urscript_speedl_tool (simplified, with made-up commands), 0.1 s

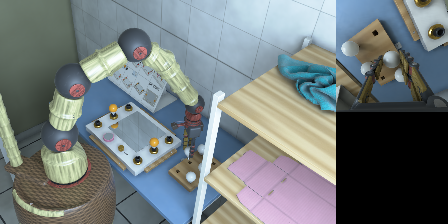R 156 1205 1111, 1 100 0, -24 0 97, 42. Base. Camera 1307, 3 66 75, 100 -5 0

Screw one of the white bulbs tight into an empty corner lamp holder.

speedl(in_tool([0.085, 0.190, -0.072, -0.01, -0.01, -0.50]), a=5)
rq_move(178)
set_base([0.000, 0.000, 0.00])
